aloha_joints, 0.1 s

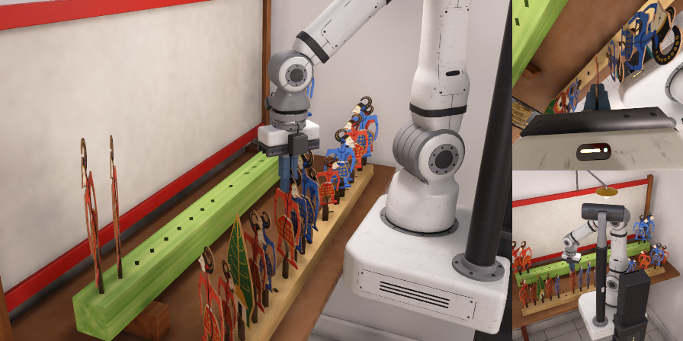R joints -42 -4 137 1 47 78, 285 203 1053, -1 0 -100, -60 -80 0, 2. Torso joints 529. Base. Camera -90 1073 1468, 42 -82 -38, -89 -46 0
[-0.730, -0.076, 2.395, 0.009, 0.826, 1.366, 0.02, 0.529, 0.000, 0.000, 0.000]

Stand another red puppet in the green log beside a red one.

[-0.730, -0.084, 2.389, 0.008, 0.843, 1.367, 0.00, 0.529, 0.000, 0.000, 0.000]
